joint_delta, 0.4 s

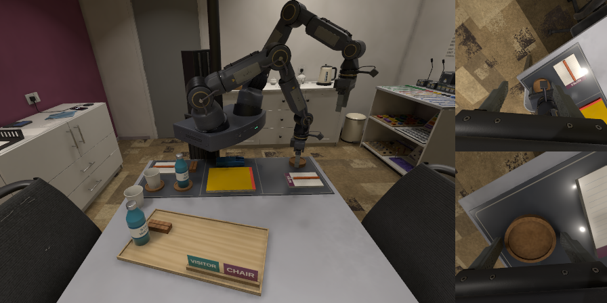R joints -47 82 -10 83 -10 30 34, 384 137 27, 0 0 -100, 34 -94 0, 97. L joints -21 34 -23 85 -8 63 6, 519 204 311, 0 0 -100, 0 -100 0, 76. Torso joints 590. Base. Camera 736 -811 581, -58 67 -46, 76 64 -3

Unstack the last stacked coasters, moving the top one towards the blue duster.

R500500500499500501500471 B500500500
